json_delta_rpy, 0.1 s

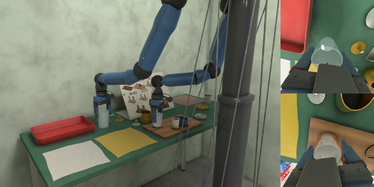R 302 108 68, 0 0 -100, 42 -91 0, 81. L 539 345 79, 0 -1 -100, 8 -100 1, 77. Base. Camera -635 949 552, 77 -59 -26, -61 -79 -1

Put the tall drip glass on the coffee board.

{"right": {"position": {"x": -0.2, "y": 0.1, "z": 2.0}, "rotation": {"roll": 0.0, "pitch": 0.0, "yaw": -0.3}}, "left": {"position": {"x": -0.3, "y": -0.1, "z": 2.0}, "rotation": {"roll": 0.1, "pitch": -0.2, "yaw": -0.3}, "grip": 0.75}}
